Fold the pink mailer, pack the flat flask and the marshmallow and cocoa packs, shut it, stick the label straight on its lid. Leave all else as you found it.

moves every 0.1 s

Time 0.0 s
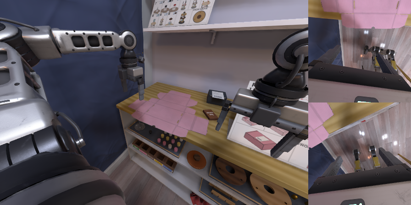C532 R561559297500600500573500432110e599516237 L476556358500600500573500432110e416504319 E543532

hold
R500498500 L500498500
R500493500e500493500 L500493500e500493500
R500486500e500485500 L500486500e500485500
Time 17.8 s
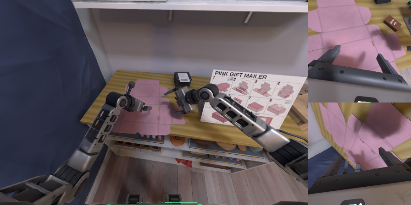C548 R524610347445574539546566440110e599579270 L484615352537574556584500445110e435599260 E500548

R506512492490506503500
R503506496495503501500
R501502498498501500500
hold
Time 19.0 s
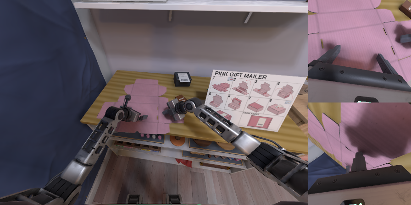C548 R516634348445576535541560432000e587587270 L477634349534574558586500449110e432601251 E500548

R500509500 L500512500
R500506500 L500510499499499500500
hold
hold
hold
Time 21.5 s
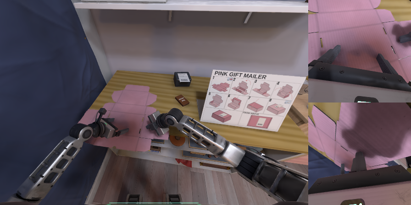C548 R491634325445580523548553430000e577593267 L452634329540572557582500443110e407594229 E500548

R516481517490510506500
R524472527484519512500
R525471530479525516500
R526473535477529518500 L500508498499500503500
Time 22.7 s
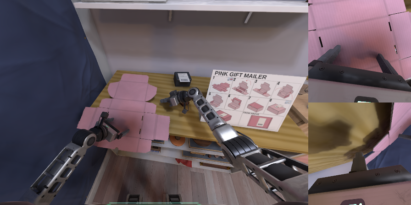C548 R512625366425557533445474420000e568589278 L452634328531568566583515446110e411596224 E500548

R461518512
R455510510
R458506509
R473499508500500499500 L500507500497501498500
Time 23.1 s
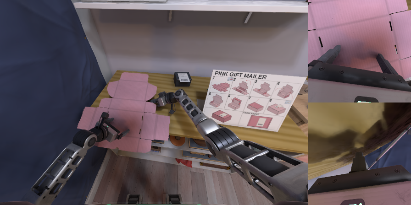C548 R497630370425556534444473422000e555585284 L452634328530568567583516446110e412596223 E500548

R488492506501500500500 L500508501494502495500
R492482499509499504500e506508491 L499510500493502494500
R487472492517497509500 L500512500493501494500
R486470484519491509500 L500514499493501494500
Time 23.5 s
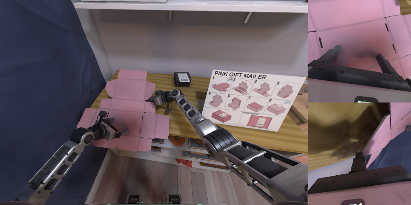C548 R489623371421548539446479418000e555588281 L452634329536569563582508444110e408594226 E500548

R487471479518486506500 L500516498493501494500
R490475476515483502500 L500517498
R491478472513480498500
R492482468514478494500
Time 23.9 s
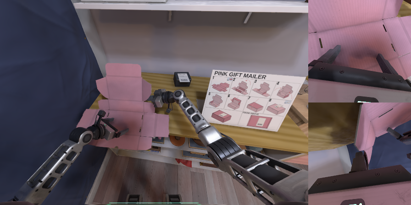C548 R485612360412537529468499405000e558591277 L451634329539568563582506443110e407594227 E500548

R492487464516478491500
R493495462516482492500
R494500462517486495500
R494506463524486495500
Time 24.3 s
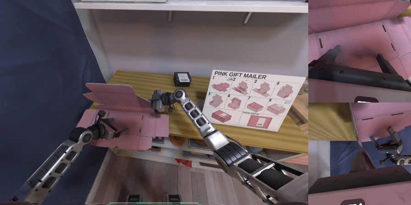C548 R483609346411542516492521403000e564594272 L451634329539568562582505443110e407594227 E500548

R494510466531484495500
R494513472530483496500
R496513478524484497500
R498511486516489497500
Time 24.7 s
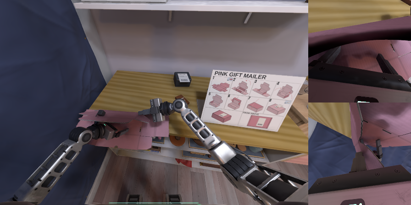C548 R481612333410541513515559420000e568597265 L452634329540568562582503443110e406594227 E500548

R499508492510495498500
R499503499503499499500
R500500504494502501500
R502493517480509504500
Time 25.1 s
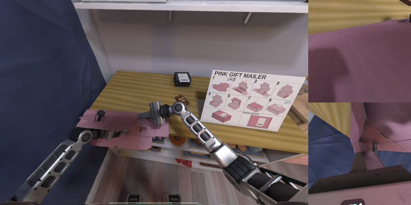C548 R481614330410542512521566427000e569597264 L451634329541568561582502443110e406593227 E500548

R504486532468516505500e493492521
R508486543465520506500 L501516496495500501500
R513492549468520505500
R522503550473519503500
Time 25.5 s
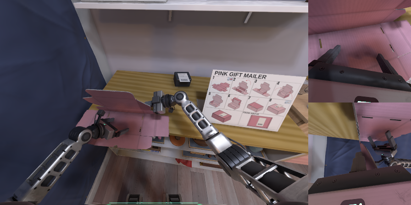C548 R483609344410540516498532405000e565593273 L452634329542568561582501443110e406593228 E500548

R533511548478516501500
R549518538486508497500
R557519526493501494500
R539513514497499495500
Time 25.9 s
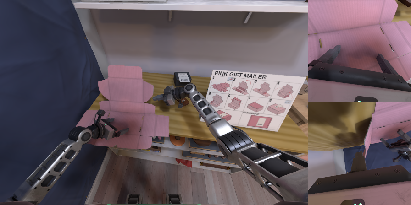C548 R503614362414547519481504402000e568586282 L452634329542568561582500443110e406593228 E500548

R514506505
hold
hold
hold
hold
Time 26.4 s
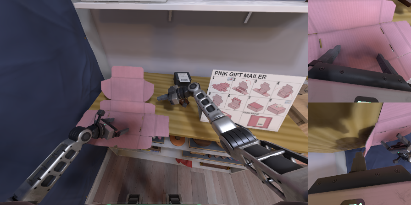C548 R507615363414549518482504402000e569585283 L452634329542568561582500443110e406593228 E500548

R499502502
R498502502
hold
hold
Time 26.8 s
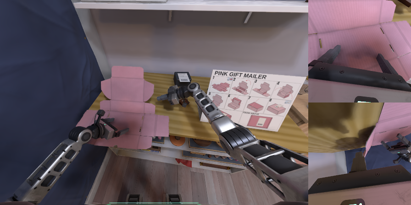C548 R507616363414549518482504402000e568585283 L452634329542568561582500443110e406593228 E500548

hold
R491520500512492492500
R482538499524483484500
R477545498529479481500
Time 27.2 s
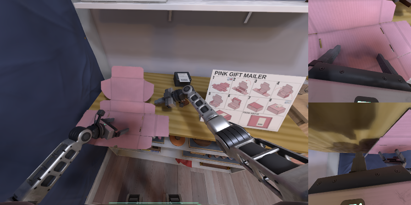C548 R503623363418555517495522403000e565584284 L452634329542568561582500443110e406593228 E500548

R480540497528481482500
R488519488518488488500
R496495480
R499482473
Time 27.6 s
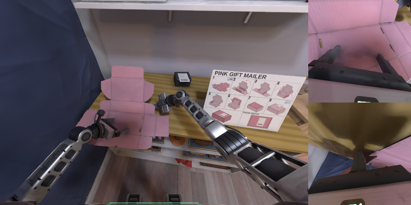C548 R498630357426564519518546413000e564587281 L452634329542568561582500443110e406593228 E500548

R496481470e523511479
R490484471
R483488477
R476491483
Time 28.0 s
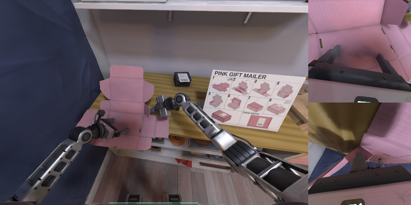C548 R493624345426564519518546413000e570591274 L452634329541568561582501443110e406593228 E500548

R472493489
R470498496
R470501503
R474503509
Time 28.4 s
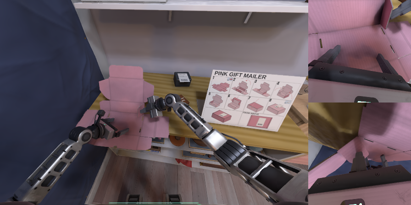C548 R480623344426564518518545413000e564592275 L452634329542568561582501443110e406593228 E500548

R481504508 L499514497
R497500488498501502500 L499506497
R512496464495503504500 L499496497
R521494447491506507500 L500489499
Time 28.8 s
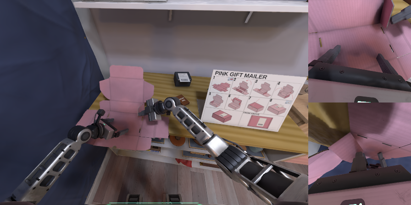C548 R480622338424563518515543411000e565594270 L452634328541570559582500443110e406593227 E500548

R521494440488508509500 L501483503497499501500
R517498434486509510500e531513441 L499488510487490504500
R511503431486509510500 L497493517476481509500
R506512431486509511500 L497498522471476511500
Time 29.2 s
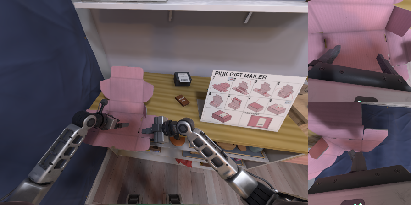C548 R487621311418555517498527404000e577600246 L451629332529582549589496455110e411596238 E500548

R501522435486509511500 L497502522470475511500
R497535444487508510500 L498507519473478510500
R495545457489506508500 L500509517478482508500
R495552479494504504500 L501514510487490505500
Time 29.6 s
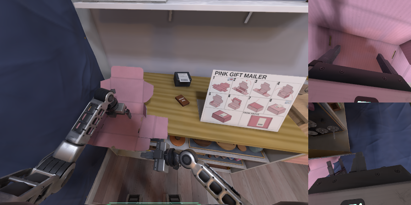C548 R486637286413546517483506402000e579600222 L451631341503598517599499490110e424595264 E500548

R496551501 L501517503
R496536524500500500500 L499521499
R496516537 L500520499
R489492532 L500517498
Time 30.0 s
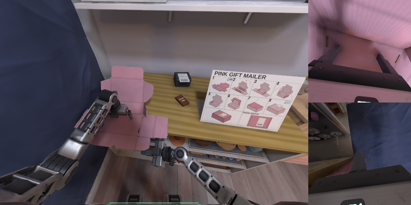C548 R484650296413545518483506402000e573602230 L451636343502598517600500490110e426595267 E500548

R483475518
R484467507501498501500 L500517496498500500500
R491467503504497503500
R495467505506497501500
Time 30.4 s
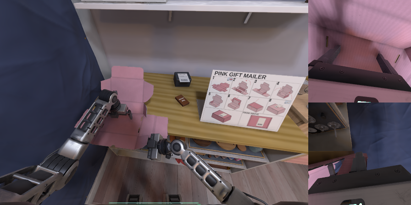C548 R479638299411543517485508402000e572603234 L451635342502599517600500490110e426595267 E500548

R496467510507498497500
R493466518508495490500
R492470525508491485500 L500518496
R493476532508488489500
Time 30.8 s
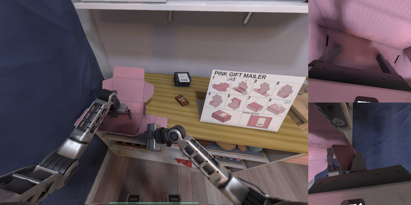C548 R477625306418556514498521402000e571602243 L450635343502598517599500489110e425595267 E500548

R494483535508487497500
R500502497499502501500 L500501501500500500500
hold
R501506488498504500500
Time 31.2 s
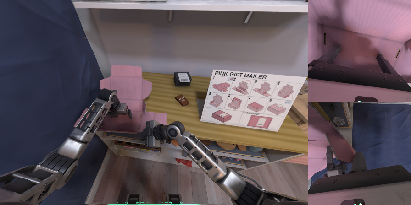C548 R477625306418556513499521402000e571602246 L450635343502598517599500490110e426595267 E500548

R500500502
hold
hold
hold
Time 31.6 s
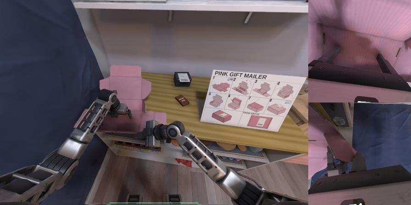C548 R477625306418556513499521402000e570602246 L450635343502598517599500490110e426595266 E500548

hold
L500504500
L500507500
L500511499
L500513499
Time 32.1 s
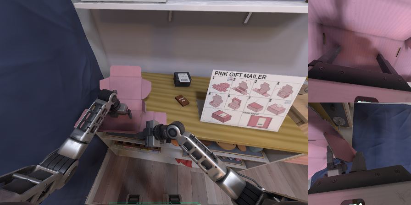C548 R477625307418556513499521402000e570602247 L450635343502598518599500490110e426595267 E500548

R501500497500501500500 L503514496499502500500
R502500493500503500500 L507514493499504500500
R503501491500505500500 L510514490498505500500
R504501490499505500500 L512514488498506500500
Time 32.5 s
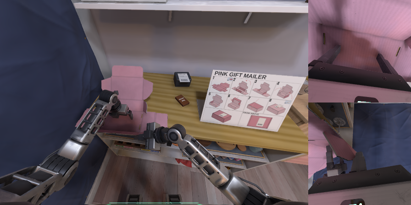C548 R478625304419556517495522402000e571602242 L452635342503598519599500486110e426595266 E500548

R503501490499505500500 L511514488498506500500
R503500492500504500500 L510514489498505500500
R501500496
L503514494498502500500
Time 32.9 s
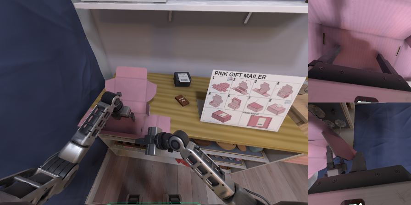C548 R479625300420556521490521403000e572603236 L456635340504598519598500480110e426596265 E500548

hold
hold
R496498513499498500500
R494495526500496499500
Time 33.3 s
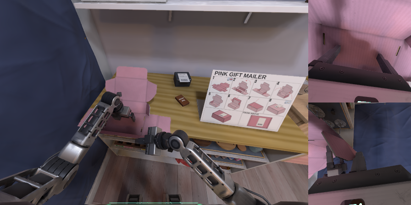C548 R479625300420556520490521403000e571603238 L456635340504598519598500480110e426596264 E500548

R495493533503491499500
R498494533505489500500
R500498532506495505500
R501502531507503508500
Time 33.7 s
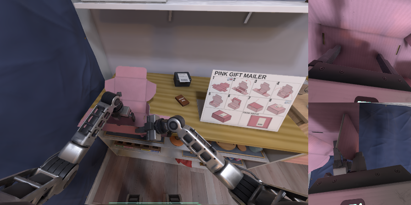C548 R478622314417554514501526403000e570601252 L456635340504598519598500480110e426596264 E500548

R502506526506505504500
R502508521505503499500
R501507516503499498500
R501505511502496498500 L500514495
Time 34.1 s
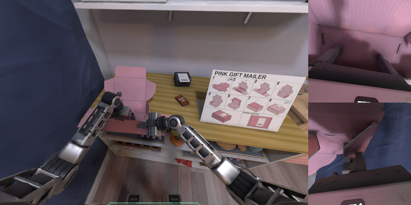C548 R479625322416551519498532405000e569601254 L456635340504598519598500480110e426596264 E500548

R501503507501497499500
R500502504
hold
hold
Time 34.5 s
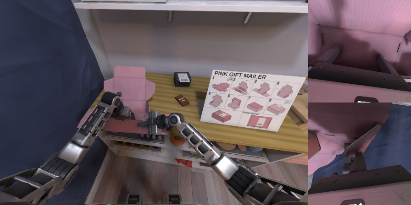C548 R479626322416552517501533405000e569600256 L456635340504598519598500480110e426596264 E500548

R500495498498499502500
R501489491497497502500
R504491480501495491500
R509499469508494480500
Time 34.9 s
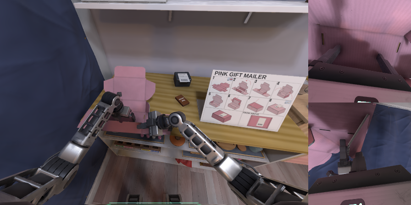C548 R480622318417554512506531405000e571600256 L456635340504598519598500480110e426596264 E500548

R520517461513495481500
R530531461514497489500
R532524480509498495500e534494474
R529506505
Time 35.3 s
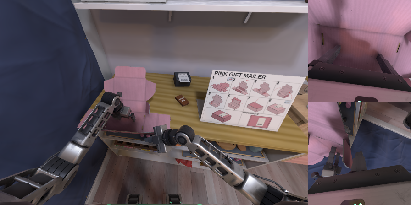C548 R490631304428567520518545413000e583599245 L456635340504598519598500480110e426596265 E500548

R518492524
R506486531
R495485531
R488488528
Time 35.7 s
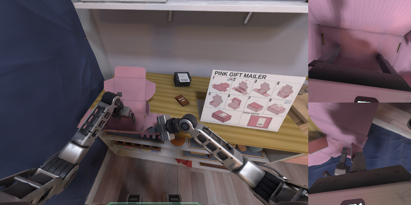C548 R494625316428567519519545413000e584596253 L456635339504598519598500480110e426596264 E500548

R480490524
R475493518
R471497510
R470500503
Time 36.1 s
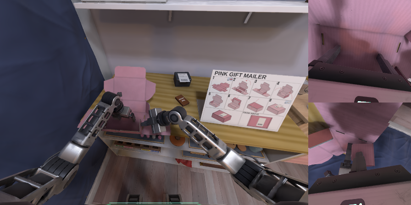C548 R485623322428567519518545413000e575597261 L456635339504598519598500480110e426596264 E500548

R473503497
R481504494
R505500497
R529496500501499500500
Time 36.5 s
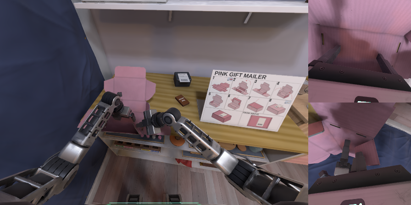C548 R481623321428567520518545413000e570598261 L457635339504598519598500480110e427596264 E500548

R543496492503497498500 L499514493498503500500
R545498479505494496500e545491482 L499514490498505500500
R544502471506493494500e547488477 L499514488498506501500
R542507469507493494500 L499514488498506501500
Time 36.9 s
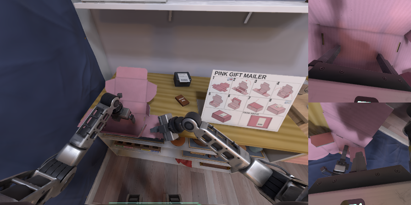C548 R498622313430569519527550417000e588594254 L457635337505598519597500475110e425596263 E500548

R539515469507493494500 L499514491
R536523471507493494500
R532533476506493495500
R526540481506493495500
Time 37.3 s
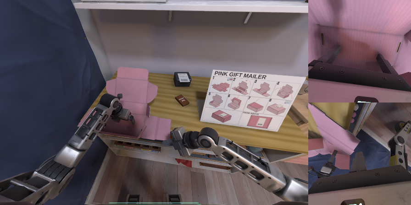C548 R515633299435573520540556427000e602588241 L457635336505598518596500472110e424596262 E500548

R516544493
R506541503501498498500
R501526506
hold
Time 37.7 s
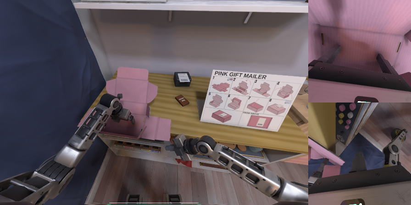C548 R518647299436574519544556430000e602588239 L457635336505598518596500472110e424596262 E500548

hold
R499500501
R499501504
R499503520
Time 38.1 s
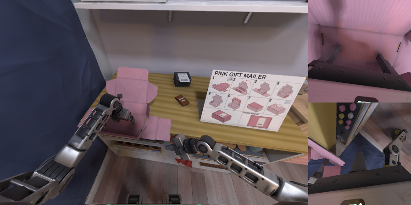C548 R517647300436574519544556430000e602588240 L457635336505598518596500472110e424596262 E500548

R499502534
R499491527
R499477511
R497462505
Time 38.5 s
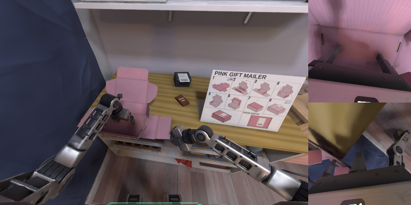C548 R517641309436574519544556430000e600589246 L457635336505598518596500472110e424596262 E500548

R492451507
R483448509e499496519
R475452509
R468461509
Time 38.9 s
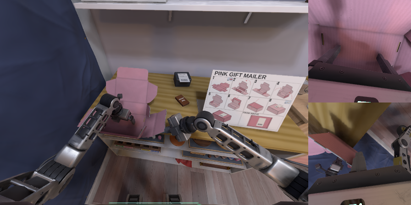C548 R509620312436574520544556430000e599587253 L457635336505598518596500472110e424596262 E500548

R465470509
R463478510
R462485510
R462492510
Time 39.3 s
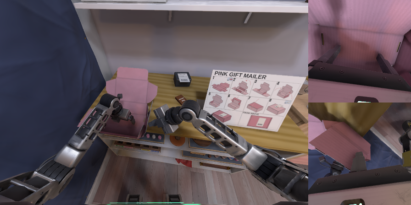C548 R494611316436574519544556430000e587591264 L457635336505598518596500472110e424596262 E500548

R466497509
R479500506
hold
hold
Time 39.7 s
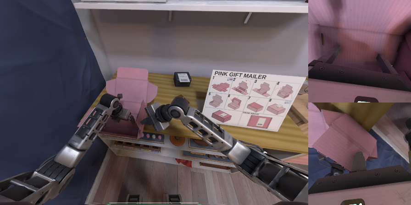C548 R487610318436574519544556430000e578592269 L457635336505598518596500472110e424596262 E500548

hold
hold
R517494486
R532486470 L499512496
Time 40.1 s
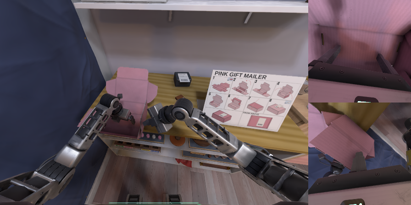C548 R490609316436574520544556430000e581592267 L457635336505598518596500472110e424596262 E500548

R529479454 L499505496
R512477451500499499500e520498483 L498495498498501500460
R484480472502495494500 L494476508500500499460
R460487502504490487500 L488458520503498497460
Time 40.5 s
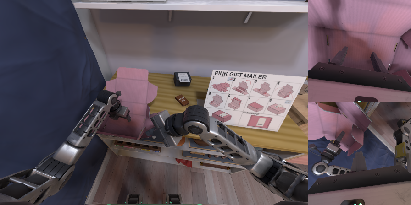C548 R492600299439577519550555433000e587591262 L455628337506598517596499472067e423595264 E500548

R450496532507483478500 L471458524505496492460
R456506550509478472540 L453467523507495488460
R467514556509477471540 L446478525508495486469
R475520555509479472540 L448487528507495487500
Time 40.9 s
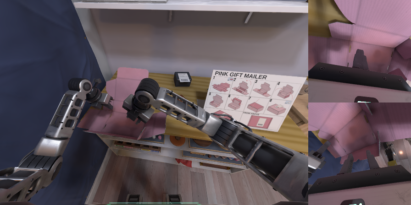C548 R475603319469594515585534460050e559580289 L437616348521594527596484478000e416591266 E500548

R481529551508481475520 L455495535507494488500
R484540544508482478500 L462502544508494488500
R489548535506486483500 L470507549507495489500
R494552522504492491500 L477509551506496491500
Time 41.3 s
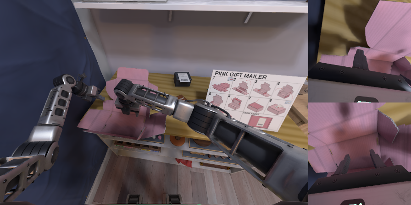C548 R469617335492598519598511481060e539568295 L422616364533587537594471483000e413585274 E500548

R498551511 L485514547504497494500
R500540504 L496525535503498497500
R500527501e495505496 L506534521
R499518499500500500500 L516534507
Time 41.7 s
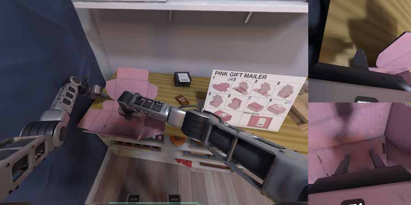C548 R469634338494598520598509484060e534571292 L420627379538583542593466484000e417576286 E500548

R500514499 L521526498
L516515495
L507506496
hold
